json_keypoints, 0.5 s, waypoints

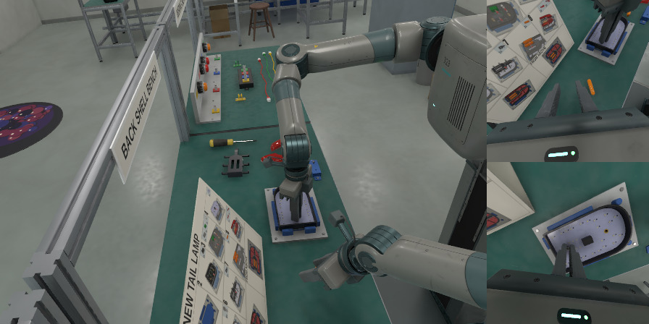R 543 30 895, 0 0 -100, -55 -83 0, 8. L 549 289 974, 36 -47 -81, -79 -61 0, 40. Base. Camera 671 804 1705, 2 -80 -60, -99 5 -10
{"right": {"points": [542.3, 30.2, 1014.6, 550.5, 41.3, 894.6, 535.2, 18.3, 894.6]}, "left": {"points": [505.8, 345.3, 1070.6, 525.7, 271.0, 973.7, 572.8, 307.7, 973.7]}, "base": [0.0, 0.0, 0.000]}

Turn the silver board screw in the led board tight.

{"right": {"points": [542.7, 30.5, 1014.6, 553.1, 31.7, 894.7, 533.5, 28.2, 894.6]}, "left": {"points": [505.8, 345.1, 1070.5, 525.7, 270.9, 973.6, 572.9, 307.6, 973.6]}, "base": [0.1, 0.0, 0.000]}
